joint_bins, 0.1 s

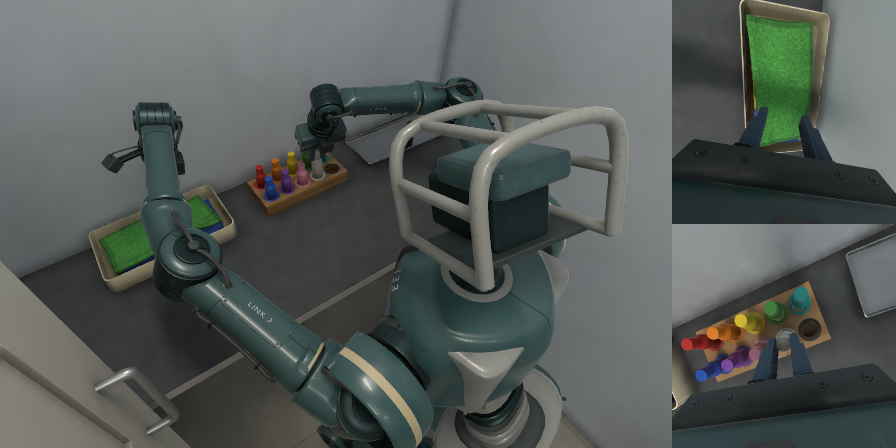R joints 108 35 -93 93 -97 92 -100, 549 -176 107, 35 -15 -93, -39 -92 0, 18. L joints 114 14 -106 44 -80 91 96, 647 189 154, 23 14 -96, 91 -39 16, 44. Torso joints 246. Base. Camera -73 391 781, 47 -47 -75, -72 -69 -2

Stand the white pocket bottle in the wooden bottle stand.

127 128 128 129 127 127 129 29 128 128 128 128 128 128 128 102 128 128 128 128
